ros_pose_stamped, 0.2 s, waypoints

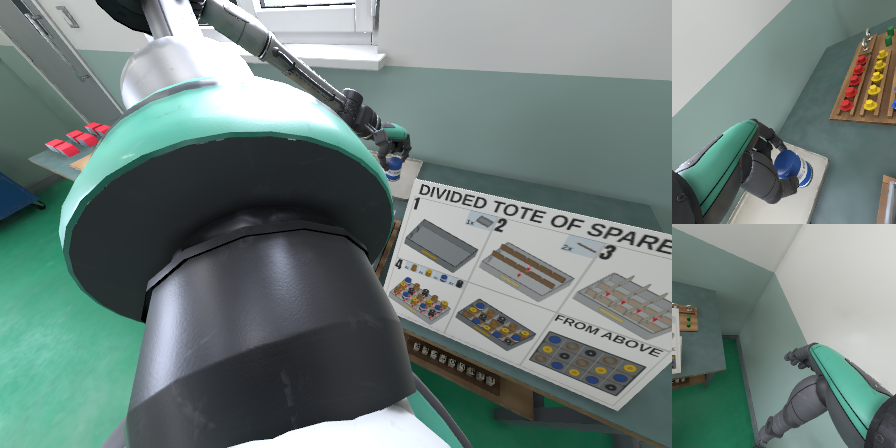R 417 -310 527, 0 0 -100, 100 0 0, 96, tips 15 -12 123, 21 106 124, 4 106 125, -13 107 122, -28 104 102. L 371 542 144, 17 3 -99, -98 -9 -17, 24, tips 15 -20 124, 16 -73 125, 6 -45 62, -10 -43 56, -22 -42 51. Base. Head 71 48. Camera 62 74 532, 15 63 -76, 94 -33 -8
right_pose: {position: {x: 0.4175, y: -0.3100, z: 0.5268}, orientation: {x: 0.706, y: 0.708, z: 0.000, w: 0.003}}
right_gripper: {position: 0.0960}
right_thumb: {thumb_x: 0.0150, thumb_y: -0.0120, thumb_z: 0.1231}
right_index: {index_x: 0.0211, index_y: 0.1056, index_z: 0.1242}
right_middle: {middle_x: 0.0040, middle_y: 0.1063, middle_z: 0.1253}
right_ring: {ring_x: -0.0125, ring_y: 0.1067, ring_z: 0.1216}
right_little: {little_x: -0.0281, little_y: 0.1044, little_z: 0.1022}
left_pose: {position: {x: 0.3712, y: 0.5422, z: 0.1435}, orientation: {x: -0.737, y: 0.671, z: -0.052, w: 0.068}}
left_gripper: {position: 0.0241}
left_thumb: {thumb_x: 0.0152, thumb_y: -0.0197, thumb_z: 0.1241}
left_index: {index_x: 0.0157, index_y: -0.0726, index_z: 0.1253}
left_middle: {middle_x: 0.0064, middle_y: -0.0450, middle_z: 0.0624}
left_ring: {ring_x: -0.0100, ring_y: -0.0426, ring_z: 0.0558}
left_little: {little_x: -0.0218, little_y: -0.0417, little_z: 0.0508}
base: {forward: 0.0000, left: 0.0000, turn_left: 0.000}
head: {pan: 1.234, tilt: 0.844}

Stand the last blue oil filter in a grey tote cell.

right_pose: {position: {x: 0.4176, y: -0.3101, z: 0.5268}, orientation: {x: 0.706, y: 0.708, z: 0.000, w: 0.003}}
right_thumb: {thumb_x: 0.0149, thumb_y: -0.0120, thumb_z: 0.1231}
left_pose: {position: {x: 0.3558, y: 0.5248, z: 0.1442}, orientation: {x: -0.676, y: 0.732, z: -0.060, w: 0.059}}
left_gripper: {position: 0.0087}
left_thumb: {thumb_x: 0.0159, thumb_y: -0.0310, thumb_z: 0.1221}
left_index: {index_x: 0.0167, index_y: -0.0619, index_z: 0.1233}
left_middle: {middle_x: 0.0064, middle_y: -0.0442, middle_z: 0.0630}
left_ring: {ring_x: -0.0101, ring_y: -0.0429, ring_z: 0.0556}
left_little: {little_x: -0.0214, little_y: -0.0417, little_z: 0.0508}
